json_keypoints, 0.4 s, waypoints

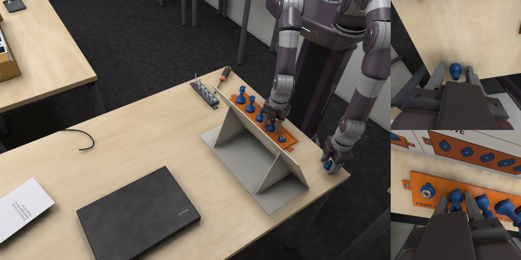R 385 217 31, 0 -1 -100, 42 -91 0, 44. L 322 475 12, 0 0 -100, -39 -92 0, 52. Base. Camera 1100 761 942, -36 -56 -75, -85 53 0
{"right": {"points": [384.8, 218.0, 151.2, 371.4, 246.3, 31.1, 397.9, 188.5, 31.4]}, "left": {"points": [322.6, 475.3, 132.1, 308.5, 441.9, 12.2, 336.4, 508.1, 12.0]}, "base": [0.0, 0.0, 0.000]}

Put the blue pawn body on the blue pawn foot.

{"right": {"points": [384.7, 218.2, 151.3, 371.2, 246.7, 31.2, 397.8, 188.5, 31.5]}, "left": {"points": [323.9, 476.8, 131.8, 317.8, 462.9, 12.0, 328.4, 488.1, 11.6]}, "base": [0.0, 0.3, 0.000]}
